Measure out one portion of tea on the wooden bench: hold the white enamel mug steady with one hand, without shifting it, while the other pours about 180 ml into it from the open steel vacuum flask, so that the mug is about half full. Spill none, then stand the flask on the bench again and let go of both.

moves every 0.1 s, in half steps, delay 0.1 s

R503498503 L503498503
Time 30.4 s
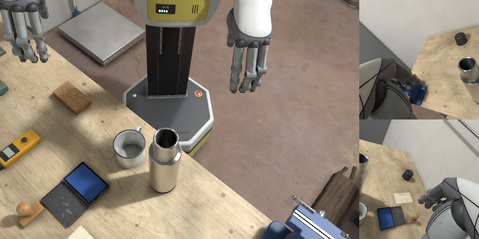C557 R440606365500600500509500400104t509490633i525612635m507613635r489613631e376601431 L535610355500600500492500600104t509510633i525388635m506387635r489387631e611578422

R504500501499502497500 L502500501
R504502499496504494500 L501500496499500502500
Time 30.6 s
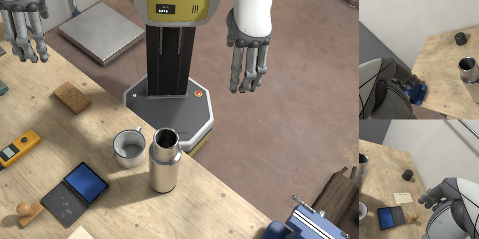C557 R440606365500600500508500400104t509490633i525612635m507613635r489613631e376601431 L535610355500600500492500600104t509510633i525388635m506387635r489387631e611578422

R508506494491508489500 L499504489500502506500
R514512490488514484500 L497508482501504509500
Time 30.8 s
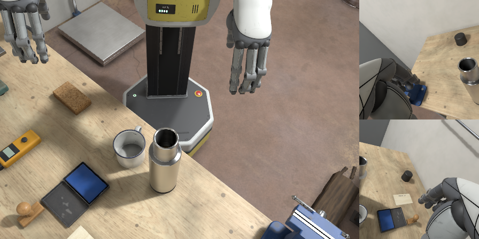C557 R440606365503600498506498400104t509490633i525612635m507613635r489613631e376601431 L535610354499600500492500600104t509510633i525388635m506387635r489387631e611579421

R518518485483518480500 L495512471504506514500
R518522483481520475500 L493516464503506518500
